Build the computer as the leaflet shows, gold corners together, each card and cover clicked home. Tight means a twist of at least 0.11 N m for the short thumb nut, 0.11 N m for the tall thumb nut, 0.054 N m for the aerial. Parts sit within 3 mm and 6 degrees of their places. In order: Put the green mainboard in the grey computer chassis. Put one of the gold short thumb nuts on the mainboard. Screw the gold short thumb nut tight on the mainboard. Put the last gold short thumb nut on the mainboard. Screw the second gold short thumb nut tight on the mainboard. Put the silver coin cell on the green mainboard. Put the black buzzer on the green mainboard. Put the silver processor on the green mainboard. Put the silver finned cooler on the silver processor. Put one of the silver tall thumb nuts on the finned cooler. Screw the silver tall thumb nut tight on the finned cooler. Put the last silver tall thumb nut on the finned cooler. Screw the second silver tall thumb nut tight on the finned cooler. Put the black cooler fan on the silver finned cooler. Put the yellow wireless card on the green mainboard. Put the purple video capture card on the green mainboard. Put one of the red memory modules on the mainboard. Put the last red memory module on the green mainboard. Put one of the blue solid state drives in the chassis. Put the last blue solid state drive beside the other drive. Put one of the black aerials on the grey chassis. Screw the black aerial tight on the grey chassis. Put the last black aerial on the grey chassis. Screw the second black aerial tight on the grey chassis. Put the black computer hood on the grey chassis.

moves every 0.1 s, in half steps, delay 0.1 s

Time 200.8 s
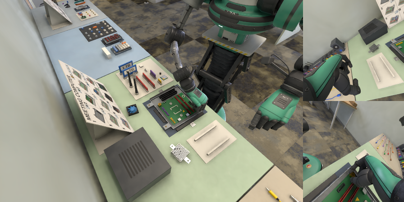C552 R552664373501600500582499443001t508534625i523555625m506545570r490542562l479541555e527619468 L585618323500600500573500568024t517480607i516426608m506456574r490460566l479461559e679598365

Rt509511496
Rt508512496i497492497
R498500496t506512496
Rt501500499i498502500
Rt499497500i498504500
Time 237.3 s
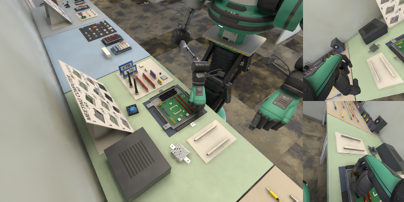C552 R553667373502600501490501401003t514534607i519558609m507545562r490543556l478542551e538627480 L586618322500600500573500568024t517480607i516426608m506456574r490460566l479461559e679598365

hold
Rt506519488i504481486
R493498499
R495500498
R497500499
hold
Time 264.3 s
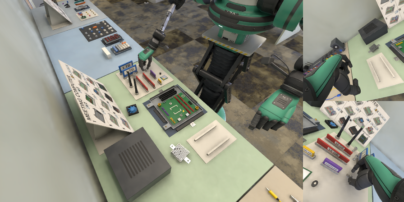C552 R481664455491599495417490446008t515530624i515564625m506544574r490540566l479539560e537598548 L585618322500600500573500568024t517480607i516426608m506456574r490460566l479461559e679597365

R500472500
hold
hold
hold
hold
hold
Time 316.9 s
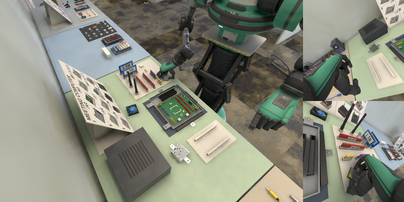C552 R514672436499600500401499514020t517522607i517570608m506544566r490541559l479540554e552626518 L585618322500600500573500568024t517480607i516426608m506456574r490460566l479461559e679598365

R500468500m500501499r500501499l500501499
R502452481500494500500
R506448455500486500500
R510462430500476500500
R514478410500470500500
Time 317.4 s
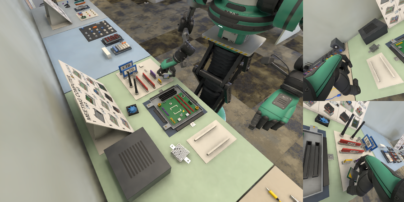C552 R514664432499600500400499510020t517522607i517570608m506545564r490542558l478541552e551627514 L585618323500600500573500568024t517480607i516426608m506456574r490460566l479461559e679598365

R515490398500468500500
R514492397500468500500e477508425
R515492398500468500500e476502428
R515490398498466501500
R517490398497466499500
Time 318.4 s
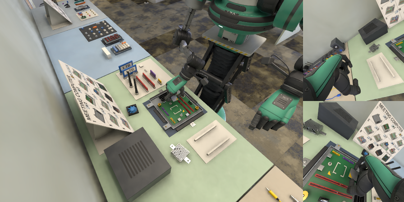C552 R522658381499600500411499454020t517522607i517570608m506545564r490542557l478541552e539627476 L585618322500600500573500568024t517480607i516426608m506456574r490460566l479461559e679598365

R506530471499490498500
R503534488
R501526497
R501514502
hold
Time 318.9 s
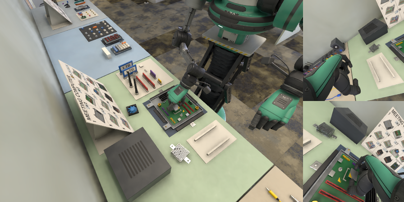C552 R523665373499600500416499446020t517522607i517570608m506545564r490542557l478541552e539626472 L585618322500600500573500568024t517480607i516426608m506456574r490460566l479461559e679598365

hold
hold
hold
R498502501500502504500
R497506503500502509500
R499510503501502511500
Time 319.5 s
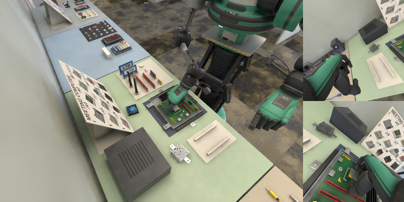C552 R523666373497600500415498447020t517522607i517570608m506545564r490542557l478541552e539626472 L585618322500600500573500568024t517480607i516426608m506456574r490460566l479461559e679598365

R499510503502502508500
R501508502500502504500
R500510500
R500510500
R500510500
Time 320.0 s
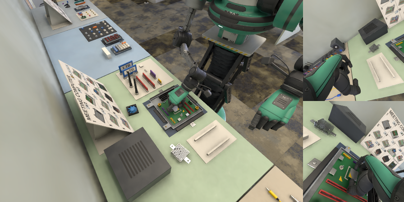C552 R523669374492600500415493448020t517522607i517570608m506545564r490542557l478541552e540626472 L585618322500600500573500568024t517480607i516426608m506456574r490460566l479461559e679598365

R500510500
R500500500
hold
hold
hold
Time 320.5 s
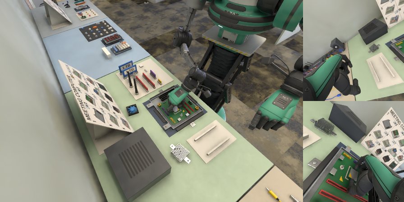C552 R523669373493600500415494448020t516522607i517570608m506545564r490542557l478541552e540626472 L585618322500600500573500568024t517480607i516426608m506456574r490460566l479461559e679598365

hold
hold
R499500503
R502500504
R502500505
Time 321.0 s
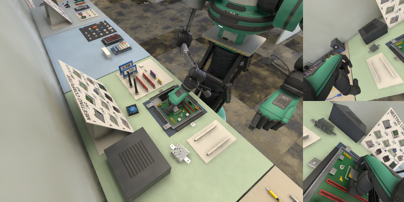C552 R523669374492600500415494448020t517522607i517570608m506545564r490542557l478541552e540626472 L585618322500600500573500568024t517480607i516426608m506456574r490460566l479461559e679598365

R504502505
R506502504
R505502502503500501500
R505502498i501493497
R506502495500498500500
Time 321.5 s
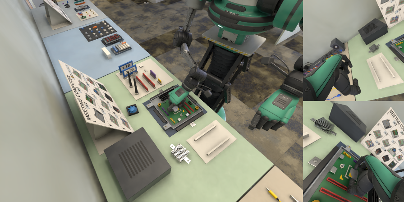C552 R523669374492600501414494449020t517523606i517571609m506545564r490542557l478541552e540626473 L585618322500600500573500568024t517480607i516426608m506456574r490460566l479461559e679598365

R508502494499498498500
R505502496498500495500
R503500497496500491500t501503499
R500500500497500488500
R498502501497500488500i501495499
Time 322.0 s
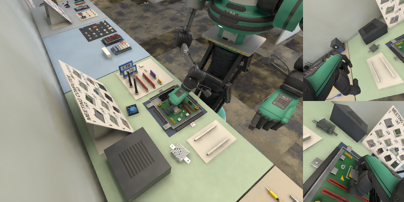C552 R524669373497600500415497448018t516524606i517569608m506545564r490542557l478541552e540626472 L585618322500600500573500568024t517480607i516426608m506456574r490460566l479461559e679598365

R499502503498500492500i501495499
R497500503
R495500504
Rt500502499
hold
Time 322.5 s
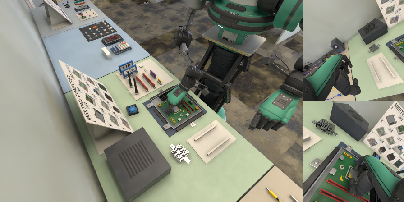C552 R524669374502600499415501448016t517525607i518567608m506545564r490542557l478541552e540627473 L586618322500600500573500568024t517480607i516426608m506456574r490460566l479461559e679598365

R498502501
R500502500
hold
R502500499
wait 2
R500502500i500497499
Rt500501500i500499500
Rt500499500i500501500
Rt500498500i500502500
Rt500497500i500503500
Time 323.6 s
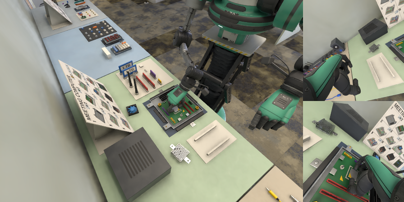C552 R524669374501600499415501448017t517524607i517568608m506545564r490542557l478541552e540627473 L585618322500600500573500568024t517480607i516426608m506456574r490460566l479461559e679598365

Rt500497500i500503500
Rt499496500i499504500
hold
Ri500501500
hold
hold
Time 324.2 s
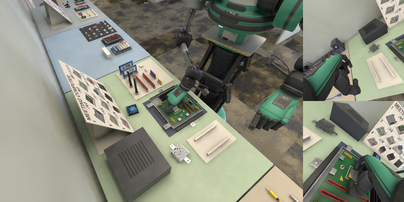C552 R524670374502600499415501448024t516519607i517572607m506545564r490542557l478541552e540627473 L585618322500600500573500568024t517480607i516426608m506456574r490460566l479461559e679598365

R500480500
R500464500
R499456498t501501500i500501500m500499504r500500502l500499502
R500462500m500499507r500500504l501498503
R500474500t500501500i499501500m500499507r500499503l501498503
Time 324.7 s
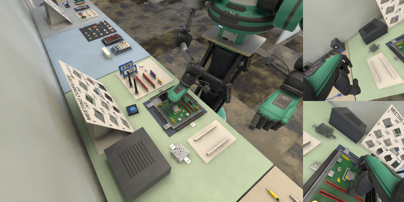C552 R523663374501600499415501448024t517520607i517573607m506544566r490542559l478540553e539626473 L585618322500600500573500568024t517480607i516426608m506456574r490460566l479461559e679598365

Rt500501500m500500505l501498503
Rm500500503r500500502
Rm500500502r500500502l500500502
hold
Rt500498504i500503506m500500505r500500502l500500501
Rt501490513i501514515m499503522l500500501
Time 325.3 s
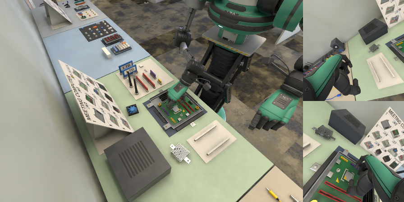C552 R523661374501600499415501448023t517521607i516573608m506543574r490541563l479538558e539626472 L585618322500600500573500568024t517480607i516426608m506456574r490460566l479461559e679598365

Rt500479516i503525516m498525542r500500502l500500501
Rt501472511i506524510m500549543l500501501
Rt500478504i506516502m501557527r500499501l500501501
Rt498488500i505507499m502536508r500499501
Rm501519501
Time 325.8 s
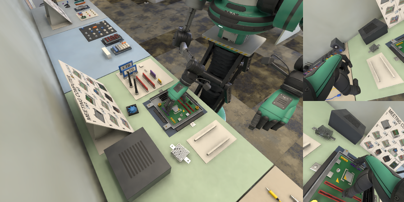C552 R523661374501600499415501448094t517490624i522604625m506595625r490541565l478539559e539626472 L585618322500600500573500568024t517480607i516426608m506456574r490460566l479461559e679598365

hold
Ri500503499
hold
Lt500502504i500497506m500500505
Lt501509512i501487514m499496522
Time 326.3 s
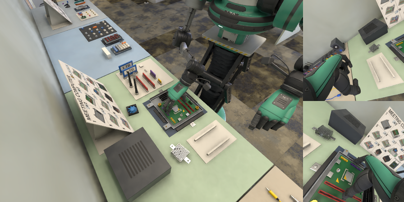C552 R524661374501600499415501448096t515488623i524605624m506606626r490540566l478539559e539626472 L585618322500600500573500568025t517480607i516425608m506456574r490460566l479461559e679598365

Lt502520517i502476516m498475543
Lt500527512i504474509m500451543
Lt499522504i506487503m501451528
Lt497512499i506494499m502464507
Lm501480501
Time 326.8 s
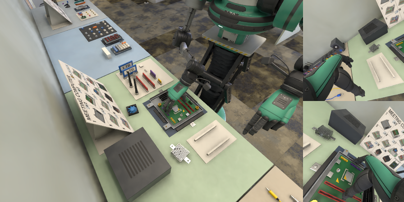C552 R523661374501600499415501448096t515488623i524606624m506606626r490540566l478539559e539626472 L585618322500600500573500568093t517510624i521396625m506408626r490460566l479461559e679598365

Lm500489499
Li500499500m500495500
R500496500 L497500499t500498501i500507502m500503500
R500476500 L481508498t500492501i500513501m500509500
R499454503e486494493 L461520496t500489501i500514501m500512500
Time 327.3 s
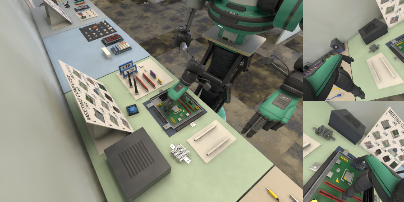C552 R524660374501600499415501448096t515488623i524606624m506606626r490540566l478539559e539626472 L585618322500600500573500568096t515511623i524398625m506396626r490460566l479461559e679598365

R487436515e459484501 L438532493t500487501m500511500
R473430532500498500500e450484516 L420540488i500503500m500505500
R455438556500494500500e453490541 L409542489m500504500
R444454574502492499500e459494565 L404544491t500504499m500501500
R437462584502492499500e462492575 L404544491t500494501i499507500m500509499r500500499l500500499
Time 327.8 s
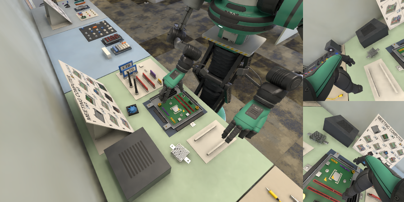C552 R517645382501600498416500446096t515488623i524606624m506606626r490540566l478539559e531623476 L567628320501600500573500568073t515497625i524410626m506409625r490460566l479461559e665602359

R438464586503494501500e463488578 L405544491t500500499i500501500m500501500r500500501l501500500
R437464584501494502500 L407548490t500492500i500503500m500504500r500500499
R436464582500492500500 L406548488t501478498i499510500m500509499r500500497l500500498
R436464582502492499500 L406546488t500502500i500498500m500498500r500500501l500500501
R437464584503492501500 L409546489r500500501l500500501
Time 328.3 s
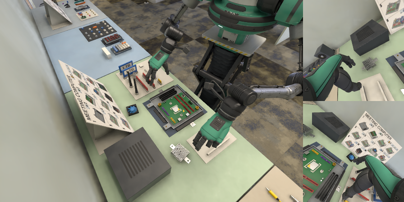C552 R501635404501600499420500440096t515488623i524606624m506606626r490540566l478539559e522620497 L542640317501600500573499568050t516483625i523418626m506418625r490460564l479461558e641609358

R437464584501492502500 L419546491r500500502
R437464584500492500500 L433544493
R439464583502494499500 L456542496
R439464583503494501500 L477542497
R440464580501494502500 L492542497
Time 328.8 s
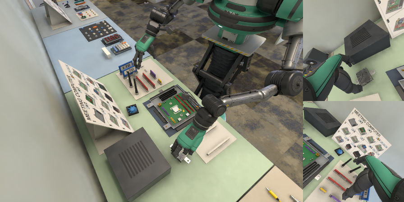C552 R484625426501600499424500435096t515488623i524606624m506606626r490540566l478539559e517611518 L525651315501600500573500568071t515496625i524411626m506410625r490460566l479461560e623609361

R443466577501494502500 L498538501501502502500
R451472562500494500500 L501524502
R464478545502496499500 L500508500500500500500
R480488524
hold
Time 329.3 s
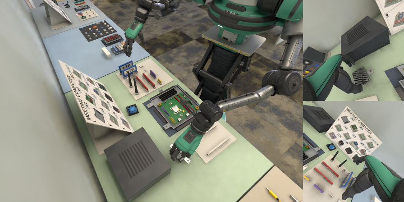C552 R472618442500600500427500431096t515488623i524606624m506606626r490540566l478539559e519602532 L525658314500600500573500568071t515496625i524411626m506410625r490460566l479461560e621611363

hold
hold
hold
L501514502498498501500
L501528502
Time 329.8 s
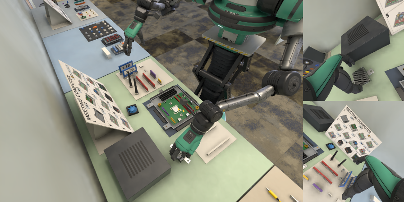C552 R472618442500600500427500431096t515488623i524606624m506606626r490540566l478539559e519602532 L525658314500600500573500568071t515496625i524411626m506410625r490460566l479461560e621611363

L500536500500498500500
L500534500
L500532500
L500530500
L502518499
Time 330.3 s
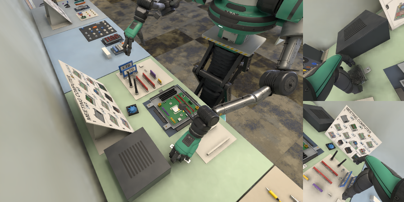C552 R472618442500600500427500431096t515488623i524606624m506606626r490540566l478539559e519602532 L525667314500600500572500569071t515496625i524411626m506410625r490460566l479461560e620612365

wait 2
L500500500
Li500501500m500503500
Lt500498500i500504500m500505500
Lm500505500
Li500504500m500505500
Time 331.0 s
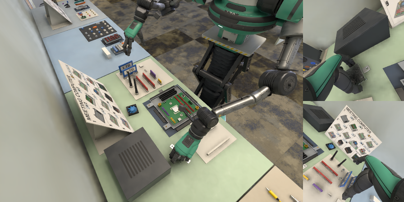C552 R472618442500600500427500431096t515488623i524606624m506606626r490540566l478539559e519602532 L525668314500600500572500569067t515496625i524413626m506414625r490460566l479461560e620613365

Lt500498500i500504500m500505500
Li500504500m500505500
Lt500498500i500504500m500505500
Lt500497500i500504500m500505500
Li500505500m500505500
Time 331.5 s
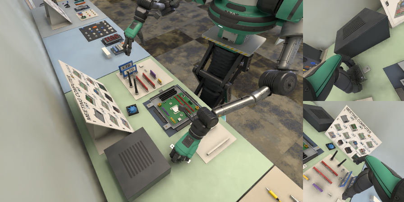C552 R472618442500600500427500431096t515488623i524606624m506606626r490540566l478539559e519602532 L525668314500600500572500569058t515493625i523419626m506421625r490460566l479461560e620613365

Lt500502500i500505500m501500500
Li500505500m500499500
Lt500494499i500503499m500504499
Lt501478498i499508498m500511497r500500497l500500498
Lt502465494i499513497m500516495
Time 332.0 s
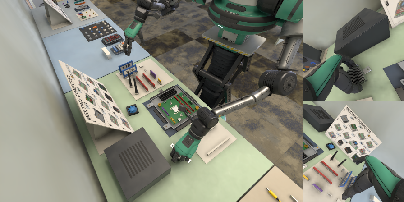C552 R472618442500600500427500431096t515488623i524606624m506606626r490540566l478539559e519602532 L525668314500600500572500569055t515493624i524424625m506424625r490460566l479461560e620613365

Lt502464494i499516497m499516495r500500497l501500497
Lt502463493i498518497m499519495r500500497
Lr500500497l501499498
Li498518496r500500497l500500498
Lt503463492r500500497l500500498
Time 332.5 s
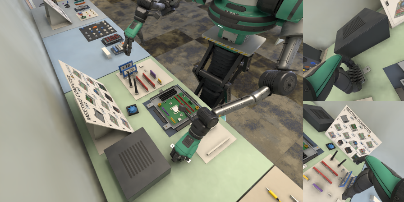C552 R472618442500600500427500431096t515488623i524606624m506606626r490540566l478539559e519602532 L525668314500600500572500569052t515491625i523424626m506425625r490460561l479460556e620613365

L500496500
L501476502r500499497l500499498
L501454506
L500444533500502500500
L501446564500506500500r499499499l500499498
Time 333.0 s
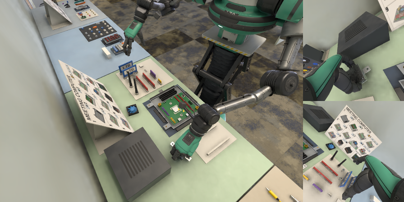C552 R472618442500600500427500431096t515488623i524606624m506606626r490540566l478539559e519602532 L525662315500600500572500569052t516491625i523424625m506425626r490459557l479460553e621612364

L500460590499508498500
L497472605499510498500
L496480612500510500500t502463492r500499499
L496482612502512499500
L498482611502512499500
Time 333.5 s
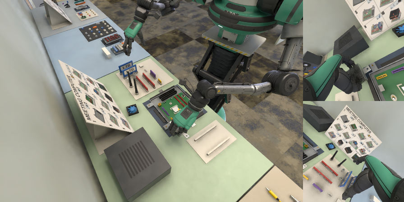C552 R472618442500600500427500431096t515488623i524606624m506606626r490540566l478539559e519602532 L524654340500600499577501563052t516491625i523424625m506425626r490458556l478459551e626617368

L497482609499510498500e502514519
L499482608500510500500
L498484602502510499500
L498496582502508499500
L498514558501506497500
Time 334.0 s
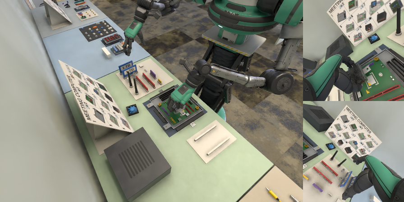C552 R472618442500600500427500431096t515488623i524606624m506606626r490540566l478539559e519602532 L523650368500600499583501556052t516491625i523424625m506425626r490458556l478459551e627621374

L499530531
R500500500 L499534512
L502524504
hold
hold
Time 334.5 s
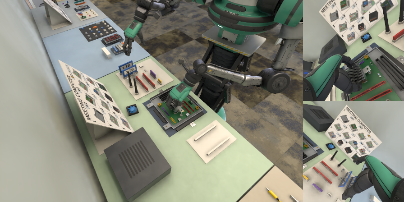C552 R472618442500600500427500431096t515488623i524606624m506606626r490540566l478539559e519602532 L523656374501600499584499554052t516491625i523424625m506425626r490458556l478459551e627623378

hold
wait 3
L501502497501500502500
L502506495502502504500
L504508494
L504508494503502501500
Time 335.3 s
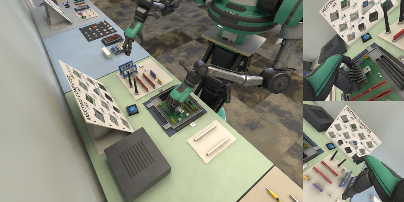C552 R472618442500600500427500431096t515488623i524606624m506606626r490540566l478539559e519602532 L524657373500600500585500553052t516491625i523424625m506425626r490458556l478459551e628623377

L503510497
L501512497
L500512500
L500510500
L501510502
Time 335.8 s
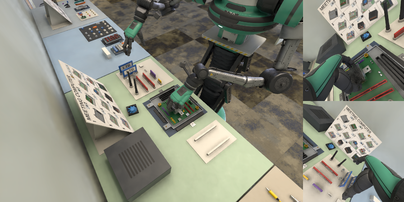C552 R472618442500600500427500431096t515488623i524606624m506606626r490540566l478539559e519602532 L524660372500600501585500553052t516491625i523424625m506425626r490458556l478459551e629623377

L501510502
L500510500
L500510500
L500510500
L500510500
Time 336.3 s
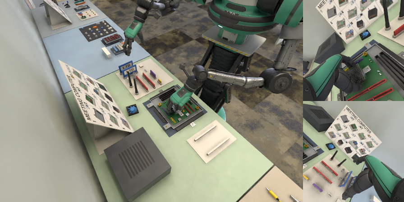C552 R472618442500600500427500431096t515488623i524606624m506606626r490540566l478539559e519602532 L524663372500600501585500553052t516491625i523424625m506425626r490458556l478459551e630624378

L500506500
L502498499
hold
hold
L500500500
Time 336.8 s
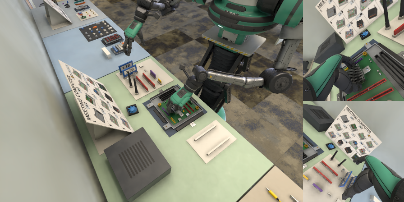C552 R472618442500600500427500431096t515488623i524606624m506606626r490540566l478539559e519602532 L524663372500600501585500553052t516491625i523424625m506425626r490458556l478459551e630624378

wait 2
Lt500475497i500511498m500512496
Lt500494500i500503500m500503500
Lt500501500i500499500m500499500
Lt500501500i499498500m500499500
Lt500501500i500498500m500498500
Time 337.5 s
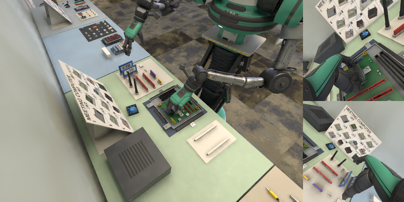C552 R472618442500600500427500431096t515488623i524606624m506606626r490540566l478539559e519602532 L524663372500600501585500553055t515493625i524423626m506424626r490458556l478459551e630624378

Lt500501500i500498500m500498500
Lt500504500i500492500m500491500r500501502l500501501
Lt500505500i500490500m500489500r500503503l501503503
Lt500502500r500501506l501502505
Lt500498500r500501504
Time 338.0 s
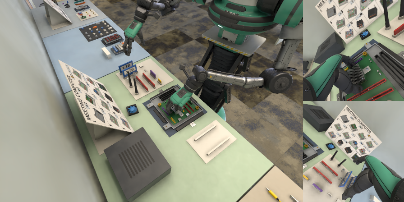C552 R472618442500600500427500431096t515488623i524606624m506606626r490540566l478539559e519602532 L524663372500600501585500553067t515497625i523415626m506415626r490459558l478460552e630624378

Lr500500503
Lt500497500r500500502l500500502
Lr500500502
Lr500500502l500500502
Lr500500502
Lr500500502l501500502
Ri498500500m499489500 Lr500500502
Ri496500500m498461491
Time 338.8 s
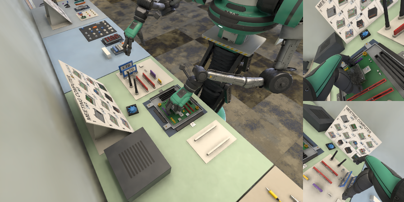C552 R472618442500600500427500431096t515488623i524606624m506606626r490540566l478539559e519602532 L524663372500600501585500553068t516495625i523412626m506411626r490460565l479461558e630624378

Ri493500500m499443468
Ri494500500m501453452
Rm502477461
Ri498500500
Rm500499494
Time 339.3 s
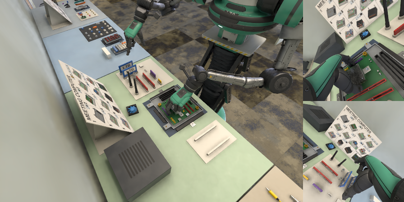C552 R472618442500600500427500431071t515488623i516605624m506544581r490540566l478539559e519602532 L524663372500600501585500553068t516495625i523412626m506411626r490460566l479461559e630624378

hold
R497504499t500503501i500496501 L500494500
R490518493498498501500t500509501i500490501 L500474500
R483532488t500511501i500488501 L505452498
R479542483499496503500t500512500i500487500 L515434489
